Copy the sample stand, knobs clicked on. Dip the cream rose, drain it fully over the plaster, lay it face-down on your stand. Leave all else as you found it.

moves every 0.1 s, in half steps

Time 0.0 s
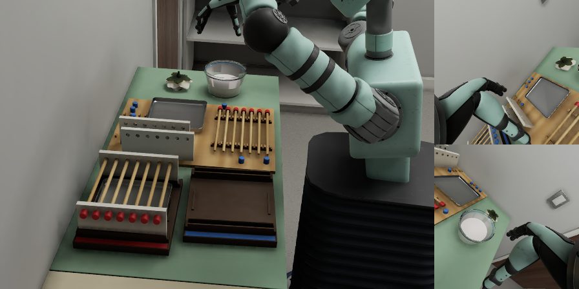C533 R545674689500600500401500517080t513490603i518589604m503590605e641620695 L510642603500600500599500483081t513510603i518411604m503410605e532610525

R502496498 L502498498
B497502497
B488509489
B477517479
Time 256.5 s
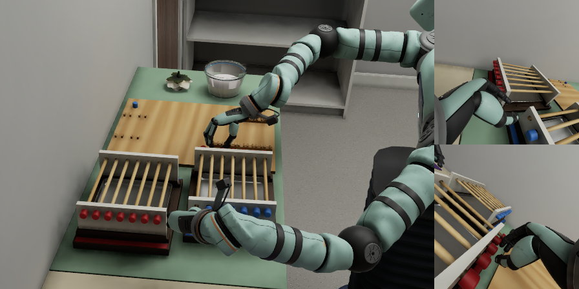C533 R511701556477596482403476497014t513526605i520553605m506553605e584656628 L496694482510551585598481500012t512478605i513444605m506463562e581694460

L508490501478510526500e497508509
L508492501478510524500
L511494502476510525500
L513496504476512527500
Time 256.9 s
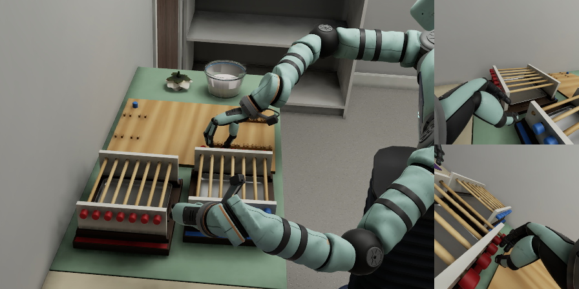C533 R511701556477596482403476497014t513526605i520553605m506553605e584656628 L497694481505567574600500493012t512478605i513444605m506463562e583696460

Ri499499500 L515496503478512526500
L519498503478510524500
L523502504476510525500
L527502505476512525500
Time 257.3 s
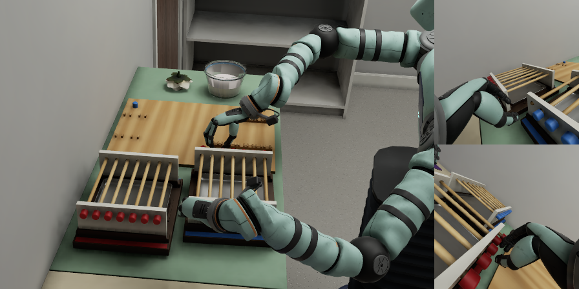C533 R511701556477596482403476497014t513526605i519552605m506553605e584656628 L501695481496580560597518483012t512478605i513444605m506463562e587701460

Ri501501500 L536506508478512524500
L540510509478510524500e530538507
L540510509480510522500
L537510512483510519500
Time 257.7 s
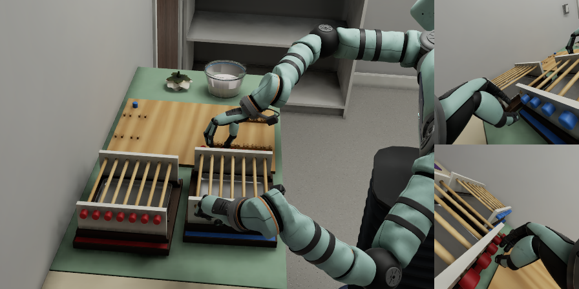C533 R511701556477596482403476497014t513526605i520553605m506553605e584656628 L508698483485587547591531472012t512478605i513444605m506463562e594709460

L524512520488506512500
L513510526495502505500
L507504519
L503498506500502500500
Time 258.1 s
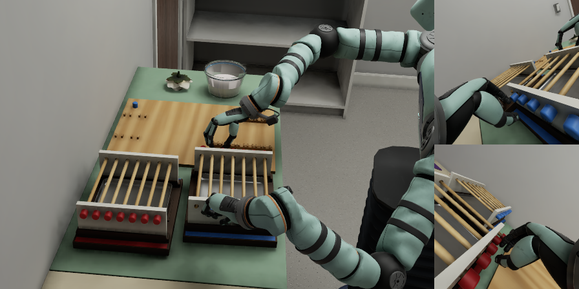C533 R511701556477596482403476497014t513526605i520553605m506553605e584656628 L511701486482588544589534469012t512478605i513444605m506463562e598713461

hold
L502496502
hold
hold
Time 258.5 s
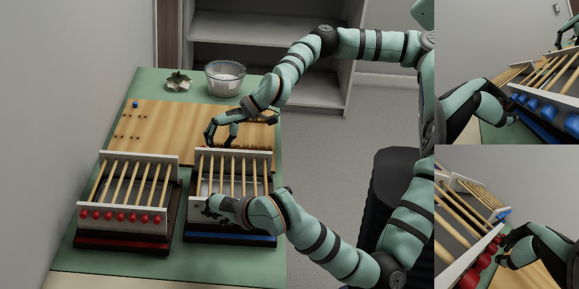C533 R511701556477596482403476497014t513526605i520553605m506553605e584656628 L511701486482588544589534469012t512478605i513444605m506463562e597713461

hold
Ri499500500 L503496504
R501496496 L501496508
R503496491 L502496514
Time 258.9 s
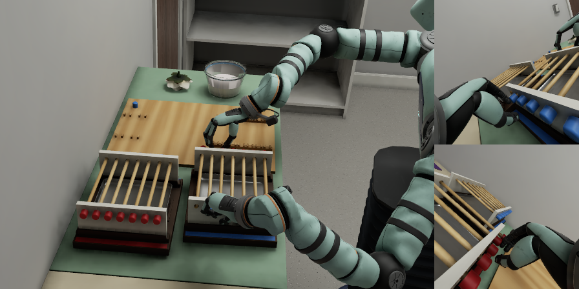C533 R511701555477596482403476497014t513526605i519552605m506553605e584656627 L510701487482588544589534469011t512478605i513445605m506463562e597713462

R503496491 L502496514
R504496489500500500500i501501500 L504496513i500498500
R506496487 L505496515
R507496484i503503501 L503498518
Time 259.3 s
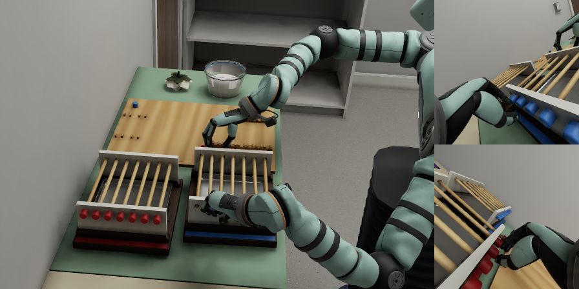C533 R511701555477596483403476498013t513526605i517550604m506553605e584656626 L510700488482588543589533469010t512478605i513447604m506463562e597713462

Li500496501
Ri504505502
Ri505505502 Li500494502
Ri505506502
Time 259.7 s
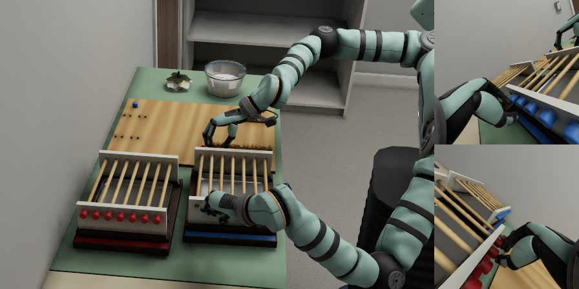C533 R511701555477596483403476499013t513526605i518550605m506553605e584656626 L510700488482588543589533470010t512478605i513447604m506463562e597713462

Ri505506502 L505498515i500493502
Ri506507502
R506496491 L504498509i500492502
R504496501500498500500i506508502 L502496502500502500500
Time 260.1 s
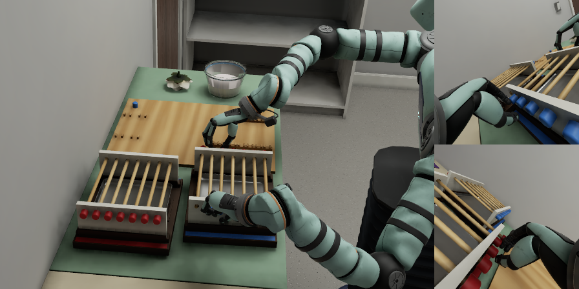C533 R511701555477596483403476498013t513526605i520551605m506553605e584656626 L510700488482588543589533470011t512478605i512445605m506463562e597713462

R504494511500500500500i506508501 L501484494500500502500i500492502
R504492520 L501468486i501494501e485484495
R503494518 L500444478t500501500i500498500e477466484
Ri497497500 L498420476i500502499e473448472
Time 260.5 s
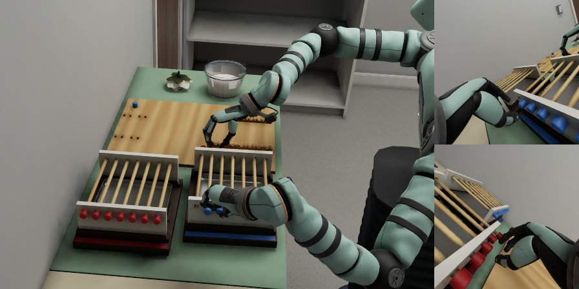C533 R511700558477596483403476499017t513526605i525558606m506553605e584656629 L510691484481588543589534470015t512478605i513439607m506463562e595709459

R503496504i496495499 L497406474i500503499e468436469
Ri496495499 L496404468i500503499e468430471
L493408461500500500500e471428475
Ri499499500 L491412453e472426481
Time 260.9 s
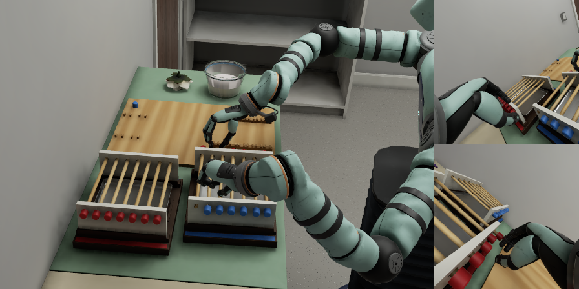C533 R511700558477596483403476498014t513526605i520553605m506553605e584656629 L508671475482588544589534470014t512479605i513442606m506463562e589693452

L490420447e475430486
L490432443e478434490
L491448451
L494462465
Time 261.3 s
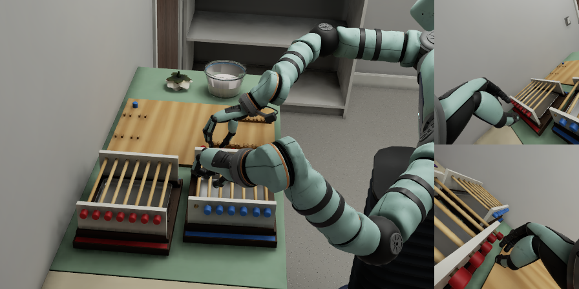C533 R511700558477596483403476498014t513526605i520553605m506553605e584656629 L505658464482588544589534469014t512479605i513442606m506463562e585679449

L498478480
L501490496
hold
hold
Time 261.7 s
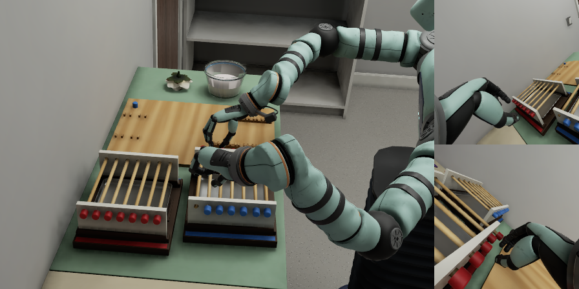C533 R511700558477596483403476498014t513526605i520553605m506553605e584656629 L505657462481588544589534470014t512479605i513442606m506463562e584675449

hold
hold
B501500498
B509498488
B521494472
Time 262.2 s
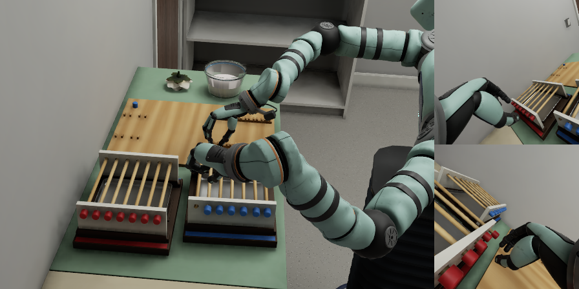C533 R510699563476596484403476501014t513526605i520553605m506553605e584656631 L501656466482588544588535467014t512479605i513442606m506463562e581676451

B533490457
B542487446
B548485438
B549484436
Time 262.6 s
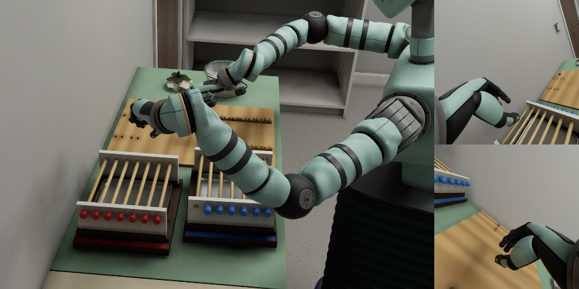C533 R494701603475596488404477518014t513526605i520553605m506553605e581656654 L469657510491588546581533452014t512479605i513442606m506463562e549676476

B546485440
B539487448
L513492494 B529491461
B517495477
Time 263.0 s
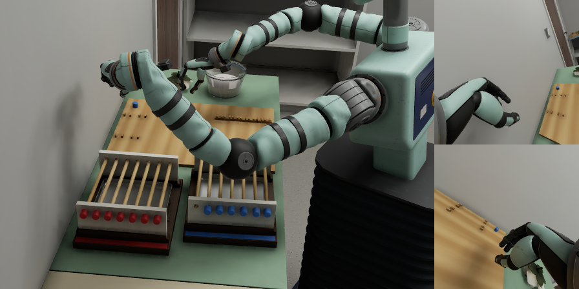C533 R489701636473596492408477531014t513526605i520553605m506553605e582655676 L451657548497588547574533441014t512479605i513442606m506463562e523676505

hold
hold
hold
hold
